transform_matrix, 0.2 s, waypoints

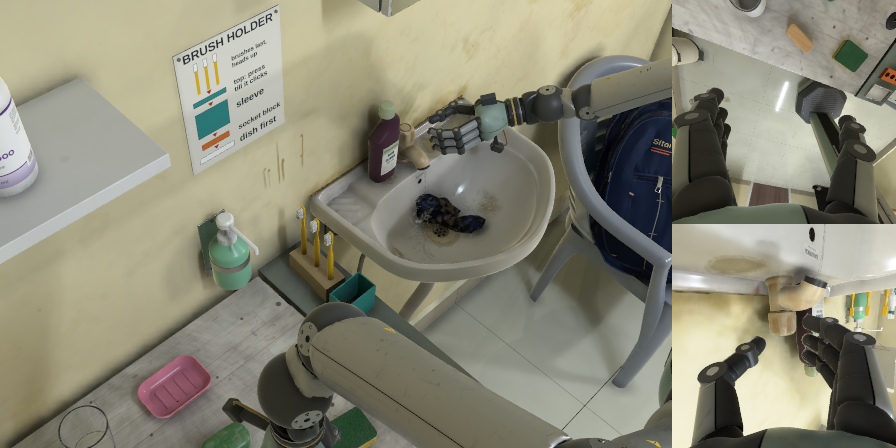R 679 -400 183, 81 50 -30, -53 85 0, 42, tips 0 -31 145, 23 29 147, 0 29 147, -23 29 147. L 460 445 339, 0 0 -100, 0 -100 0, 126, tips 0 76 145, 23 -74 147, 0 -74 147, -23 -74 147. Base. Camera 233 755 1259, 34 -57 -75, -85 -53 1
right matrix: -0.253 -0.527 0.811 0.679 -0.154 0.850 0.504 -0.400 -0.955 0.002 -0.296 0.183; gripper: 0.042; thumb: 0.000 -0.031 0.145; index: 0.023 0.029 0.147; middle: 0.000 0.029 0.147; ring: -0.023 0.029 0.147
left matrix: 1.000 0.000 -0.002 0.460 0.000 -1.000 -0.001 0.445 -0.002 0.001 -1.000 0.339; gripper: 0.126; thumb: 0.000 0.076 0.145; index: 0.023 -0.074 0.147; middle: 0.000 -0.074 0.147; ring: -0.023 -0.074 0.147
base: 0.000 0.000 0.000

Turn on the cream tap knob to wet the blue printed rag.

right matrix: -0.268 -0.520 0.811 0.679 -0.159 0.854 0.496 -0.401 -0.950 0.004 -0.311 0.183; gripper: 0.043; thumb: 0.000 -0.030 0.145
left matrix: 1.000 0.000 -0.001 0.460 0.000 -1.000 -0.001 0.446 -0.001 0.001 -1.000 0.339
